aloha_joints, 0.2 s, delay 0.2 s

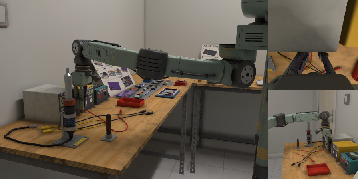R joints -54 98 86 75 -95 -92 -26, 829 173 820, 7 1 -100, 8 -100 0, 26. Torso joints 558. Base. Camera 156 1048 1121, 42 -88 -21, -90 -43 0
[-0.942, 1.707, 1.509, 1.301, -1.654, -1.600, -0.450, 0.21, 0.558, 0.000, 0.000, 0.000]

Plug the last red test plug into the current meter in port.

[-1.022, 1.761, 1.453, 1.482, -1.718, -1.636, -0.436, 0.33, 0.556, 0.000, 0.000, 0.000]
